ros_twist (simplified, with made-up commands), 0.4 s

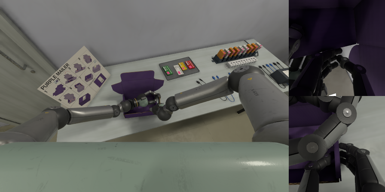R 455 -85 42, 53 8 -85, 13 -99 -1, 7, tips 0 -11 143, 23 13 146, 0 13 146, -23 13 145. L 516 -86 111, 42 -90 -15, 90 37 24, 0, tips 0 7 144, 23 4 142, 0 -7 148, -23 -2 146. Base. Head 0 60. Camera 114 1 802, 50 0 -87, 0 -100 0

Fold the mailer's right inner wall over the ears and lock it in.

right_twist: {linear: {x: 0.003, y: -0.004, z: -0.001}, angular: {x: 0.00, y: 0.00, z: 0.00}}
right_gripper: {position: 0.007}
right_thumb: {thumb_x: 0.000, thumb_y: -0.008, thumb_z: 0.004}
right_index: {index_x: 0.000, index_y: 0.005, index_z: 0.003}
right_middle: {middle_x: 0.000, middle_y: 0.009, middle_z: 0.004}
right_ring: {ring_x: 0.000, ring_y: 0.004, ring_z: 0.003}
left_twist: {linear: {x: 0.003, y: -0.018, z: 0.058}, angular: {x: -0.06, y: 0.01, z: -0.01}}
left_gripper: {position: 0.000}
left_thumb: {thumb_x: 0.000, thumb_y: 0.000, thumb_z: 0.000}
left_index: {index_x: 0.000, index_y: 0.000, index_z: 0.000}
left_middle: {middle_x: 0.000, middle_y: 0.000, middle_z: 0.000}
left_ring: {ring_x: 0.000, ring_y: 0.000, ring_z: 0.000}
cmd_vel: {linear: {x: 0.000, y: 0.000}, angular: {z: 0.000}}
head: {pan: 0.00, tilt: 0.00}
